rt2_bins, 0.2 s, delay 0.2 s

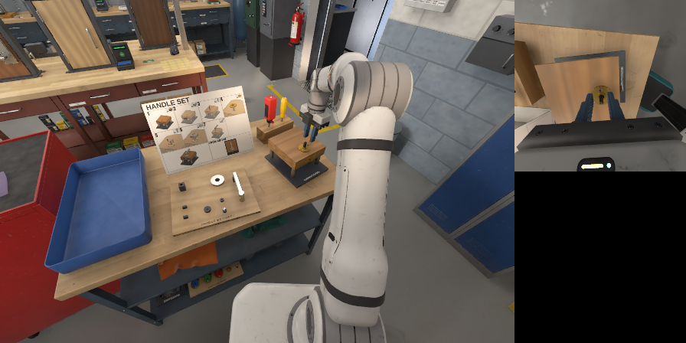R 677 -39 169, 1 1 -100, -82 -57 -1, 26. Base. Camera 4 152 677, 68 2 -73, 3 -100 0

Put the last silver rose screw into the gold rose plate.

0 106 156 136 128 128 121 195 128 128 128
